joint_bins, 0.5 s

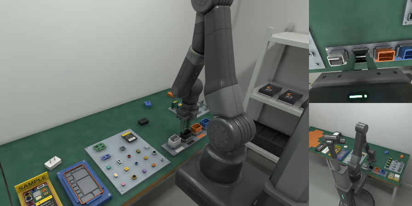R joints 8 32 127 0 21 -8, 314 -101 68, 0 0 -100, 0 -100 0, 32. Torso joints 475. Base. Camera -154 569 643, 63 -61 -48, -66 -74 6

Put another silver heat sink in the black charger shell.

128 128 128 128 128 128 101 128 128 128 128
